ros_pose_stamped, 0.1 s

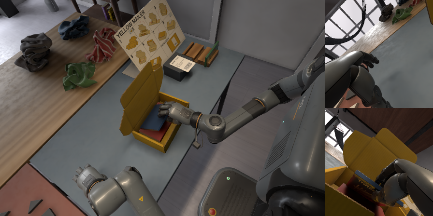R 514 -2 94, 72 6 -69, 69 6 72, 12, tips 16 31 124, 25 59 125, 6 60 125, -14 59 122. L 556 339 113, 14 1 -99, -99 0 -14, 96, tips 17 17 120, 30 -110 121, 6 -111 123, -18 -111 119. Base. Camera 230 311 794, 37 -41 -83, -83 -55 -10
right_pose: {position: {x: 0.5135, y: -0.0017, z: 0.0943}, orientation: {x: 0.624, y: 0.677, z: 0.288, w: 0.264}}
right_gripper: {position: 0.0122}
right_thumb: {thumb_x: 0.0164, thumb_y: 0.0308, thumb_z: 0.1243}
right_index: {index_x: 0.0246, index_y: 0.0594, index_z: 0.1247}
right_middle: {middle_x: 0.0056, middle_y: 0.0596, middle_z: 0.1248}
right_ring: {ring_x: -0.0136, ring_y: 0.0587, ring_z: 0.1216}
left_pose: {position: {x: 0.5564, y: 0.3395, z: 0.1132}, orientation: {x: -0.707, y: 0.704, z: -0.044, w: 0.053}}
left_gripper: {position: 0.0960}
left_thumb: {thumb_x: 0.0169, thumb_y: 0.0166, thumb_z: 0.1196}
left_index: {index_x: 0.0295, index_y: -0.1103, index_z: 0.1210}
left_middle: {middle_x: 0.0056, middle_y: -0.1112, middle_z: 0.1227}
left_ring: {ring_x: -0.0184, ring_y: -0.1107, ring_z: 0.1189}
base: {forward: 0.0000, left: 0.0000, turn_left: 0.000}

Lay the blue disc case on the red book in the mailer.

right_pose: {position: {x: 0.5136, y: -0.0017, z: 0.0875}, orientation: {x: 0.641, y: 0.697, z: 0.234, w: 0.219}}
right_gripper: {position: 0.0339}
right_thumb: {thumb_x: 0.0170, thumb_y: 0.0172, thumb_z: 0.1232}
right_index: {index_x: 0.0256, index_y: 0.0727, index_z: 0.1247}
right_middle: {middle_x: 0.0056, middle_y: 0.0723, middle_z: 0.1248}
right_ring: {ring_x: -0.0146, ring_y: 0.0690, ring_z: 0.1206}
left_pose: {position: {x: 0.5562, y: 0.3396, z: 0.1133}, orientation: {x: -0.707, y: 0.704, z: -0.044, w: 0.053}}
left_thumb: {thumb_x: 0.0171, thumb_y: 0.0169, thumb_z: 0.1199}
left_index: {index_x: 0.0297, index_y: -0.1097, index_z: 0.1211}
left_middle: {middle_x: 0.0056, middle_y: -0.1109, middle_z: 0.1225}
left_ring: {ring_x: -0.0185, ring_y: -0.1111, ring_z: 0.1189}
